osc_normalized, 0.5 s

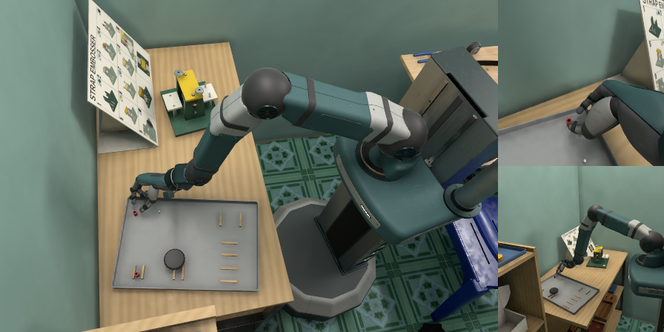R 673 -200 42, 57 30 -76, 47 -88 0, 10, tips 15 29 124, 15 64 125, 7 43 74. Base. Camera 614 303 1083, -25 -43 -87, -93 37 8

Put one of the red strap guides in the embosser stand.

[0.065, 0.044, -0.064, 0.007, 0.008, 0.017, 0.80, 0.000, 0.000, 0.000, 0.000, 0.000, 0.000, 0.000, 0.000, 0.000, 0.000, 0.000, 0.000]
